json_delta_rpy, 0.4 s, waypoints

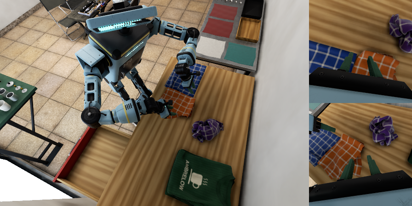R 561 -126 955, 37 56 -74, 83 -55 0, 39. L 567 126 911, 48 13 -87, 28 -96 0, 43. Base. Camera 792 -534 1852, -35 37 -86, 78 62 -5

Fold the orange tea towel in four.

{"right": {"position": {"x": -5.0, "y": -1.4, "z": 2.5}, "rotation": {"roll": 0.0, "pitch": -0.1, "yaw": 0.0}}, "left": {"position": {"x": -4.5, "y": -1.4, "z": 3.2}, "rotation": {"roll": 0.1, "pitch": -0.3, "yaw": 0.0}}, "base": {"forward": -94.3, "left": -24.3, "turn_left": -0.1}}
